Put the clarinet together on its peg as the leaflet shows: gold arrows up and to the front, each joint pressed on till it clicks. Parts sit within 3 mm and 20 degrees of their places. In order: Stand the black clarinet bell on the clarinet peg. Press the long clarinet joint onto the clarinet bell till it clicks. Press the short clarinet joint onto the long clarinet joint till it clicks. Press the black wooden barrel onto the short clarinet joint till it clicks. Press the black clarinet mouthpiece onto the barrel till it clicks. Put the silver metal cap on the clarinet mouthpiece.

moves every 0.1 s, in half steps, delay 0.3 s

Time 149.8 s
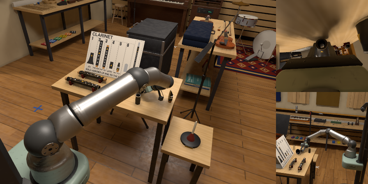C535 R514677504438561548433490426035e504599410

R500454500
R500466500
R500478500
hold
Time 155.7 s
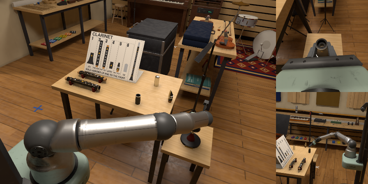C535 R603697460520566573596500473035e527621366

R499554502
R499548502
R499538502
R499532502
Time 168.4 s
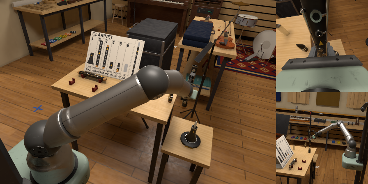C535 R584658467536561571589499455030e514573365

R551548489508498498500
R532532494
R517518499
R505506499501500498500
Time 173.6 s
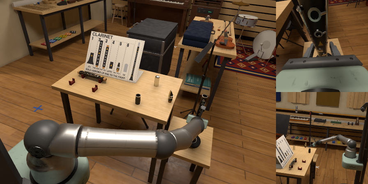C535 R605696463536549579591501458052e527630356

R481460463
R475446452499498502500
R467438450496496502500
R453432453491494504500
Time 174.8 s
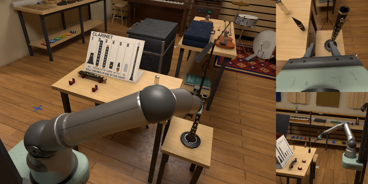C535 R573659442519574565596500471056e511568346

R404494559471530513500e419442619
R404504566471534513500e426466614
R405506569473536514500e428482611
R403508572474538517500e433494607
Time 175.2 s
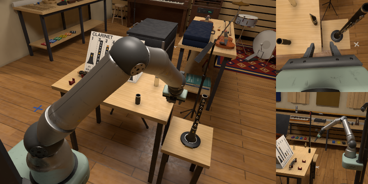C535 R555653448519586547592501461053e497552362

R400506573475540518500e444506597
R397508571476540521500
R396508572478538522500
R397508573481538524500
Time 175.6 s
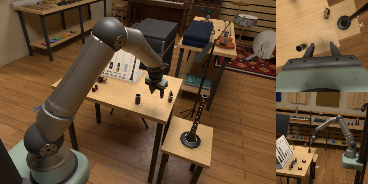C535 R534655463518596523578501437053e482548386

R396508572483540525500
R394506574484540526500
R393506576486538527500
R395506577490538529500
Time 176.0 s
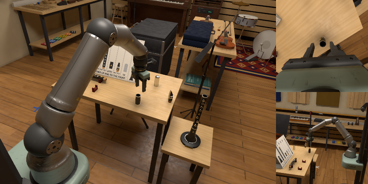C535 R509657481503600502552500414053e472555408

R395506577491538530500
R394504579493538531500
R394504579496538530500
R395504581499538529500
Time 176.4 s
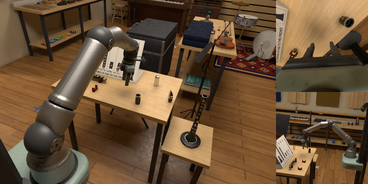C535 R488657496484599496528500404053e469564418

R395504581500540531504
R397504582505540531500
R398502583507538530497
R402506581507536527500
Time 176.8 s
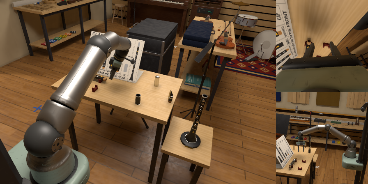C535 R462658516459591501495499400057e465579431

R409512573506532525500e486536520
R425516558507524519500
R447522541507516511500
R467520524
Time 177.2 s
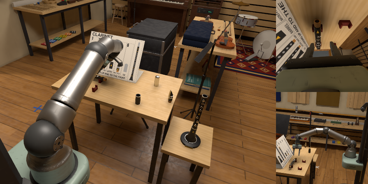C535 R440660533444581518469499405054e461587436

R484516511
hold
R500504500
R500500500500502500500
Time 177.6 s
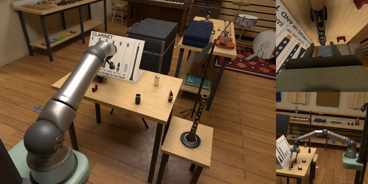C535 R432664539441577524462500407054e459591438

hold
hold
R496504502499500497500
R491510504499498495500
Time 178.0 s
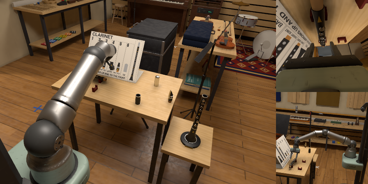C535 R431664539441577524461500408054e458591439

R482522506496498491500
R476530509496500488503
R472536511496500488500
R472540511496498491492
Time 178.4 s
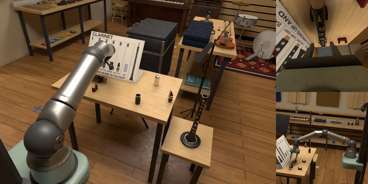C535 R429667540444580523462500407054e455593440

R475538511499500495500
R480534509501500498490
R487524506
R488520504
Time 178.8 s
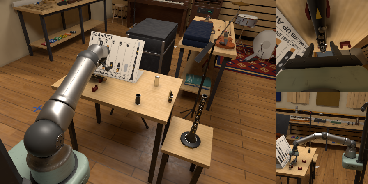C535 R423675542450584520462500407049e449600443

R492510502
R497508501
hold
hold
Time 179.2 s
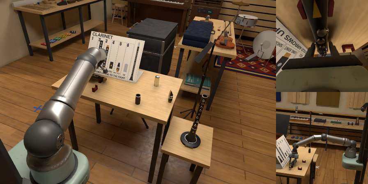C535 R421679543450584521463500407047e447603444

R499498502500500500460
R499498502500500500460
R500500500498500499470
hold
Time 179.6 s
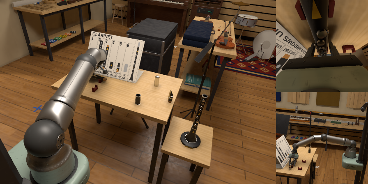C535 R421680543450584521462501407045e447603445

hold
R500498500
R500494500
R500484500
R500472500
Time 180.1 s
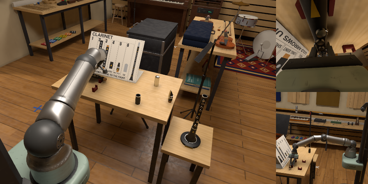C535 R421680543450584520462500407028e447604445

R500460500
R501452498
R501448498
R502452501
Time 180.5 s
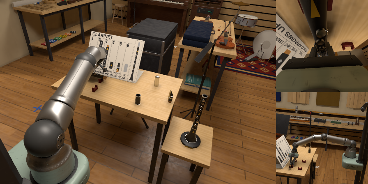C535 R421676543450584520462500407028e447602444

R502466501
R500480500
R500490500
hold
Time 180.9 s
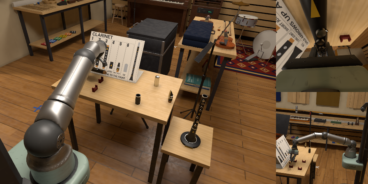C535 R421665543450584520462500407028e446596443

hold
hold
R513494494499496497500
R529490487498490492500
R555480475497482486500
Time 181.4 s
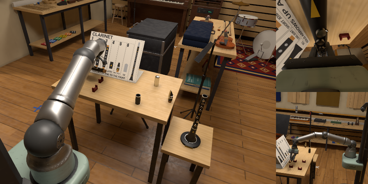C535 R421664543450584520462500407028e446596443

R577472465494474482500
R600464455493466477500
R612464451494462471500
R617460449497460470500
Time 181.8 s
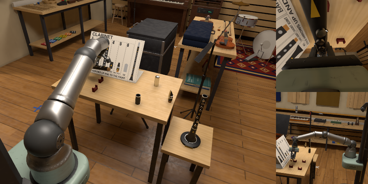C535 R430661539455588514472501404028e448595442

R619458450499460471500
R621458451501460471500
R620458453502458469500
R621456454504460470500
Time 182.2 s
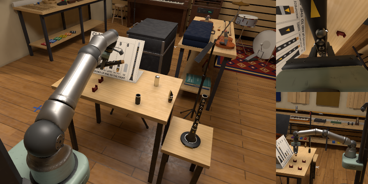C535 R454652529471596501500501400028e453591440

R620458456508460472500
R620456456510460471500
R618456459512460472500
R617454461514460473500
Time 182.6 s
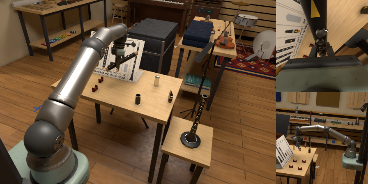C535 R480643519493600499531501405028e458581434

R615454460517462475500
R615454460519462476500e539444432
R615454460520460479500
R614456462521462480500
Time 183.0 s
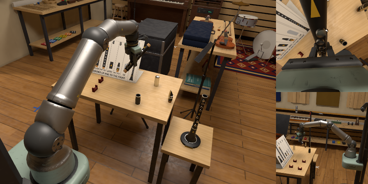C535 R506634510512599509559501419028e464566423

R611458460523464481500
R610468457525470482500
R612480451524478484500
R609494444524486487500
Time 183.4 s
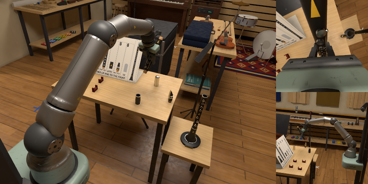C535 R531624501522593529580501440028e473556408

R609504440524490487500
R610508438524494487500
R608510437524496487500
R608510437526496488500
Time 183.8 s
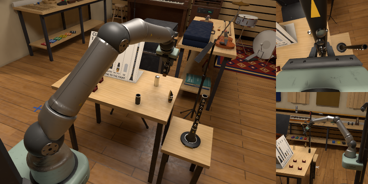C535 R556621490526583549588500453028e484553394

R608510437525494489500
R607512439525494489500
R601510442523496488500
R587512450520498491500
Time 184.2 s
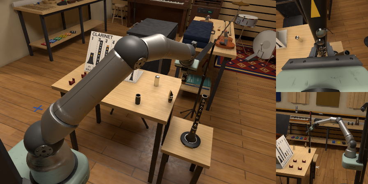C535 R583624475531568566590500457028e502560374

R566516460513498494500
R542514476507498497500
R522510487504500498500
R508506495
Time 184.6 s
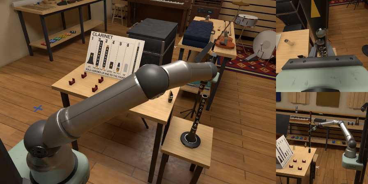C535 R601627464534556576591500459028e515574361

hold
hold
hold
hold
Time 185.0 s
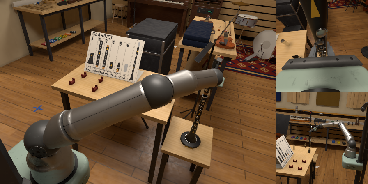C535 R605629462534554577591500459028e517577360

hold
R500498500
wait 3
R500500500
R500502500
R500504500
R500506500
R500510500
R501512498
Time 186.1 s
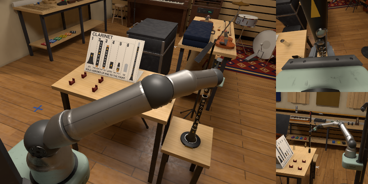C535 R605629462534554577591500459028e517578360

R501514498
R500516500
R499520502
R500524500
